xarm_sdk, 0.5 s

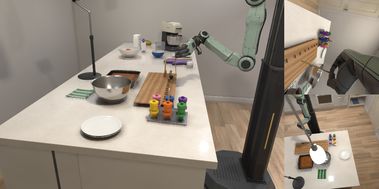R 540 48 255, 90 13 -41, -13 99 1, 0, tips 22 46 129, 25 63 131, 8 54 76, -14 52 67. Base. Camera 496 1556 588, 16 -91 -38, -98 -17 0
arm.set_servo_cartesian([540.2, 48.4, 254.6, 178.6, 65.8, -173.5])
arm.set_gripper_position(0)
arm.move_thumb(22.0, 46.0, 129.1)
arm.move_index(25.0, 62.8, 131.4)
arm.move_middle(8.3, 54.2, 75.7)
arm.move_ring(-13.7, 52.1, 67.3)
base.move(0.0, 0.0, 0.0)

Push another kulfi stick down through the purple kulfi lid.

arm.set_servo_cartesian([513.8, 201.3, 256.6, 177.0, 66.3, -159.1])
arm.move_thumb(24.3, 63.5, 118.9)
arm.move_index(29.0, 46.4, 120.0)
arm.move_middle(8.3, 53.4, 76.3)
arm.move_ring(-13.7, 52.2, 67.3)
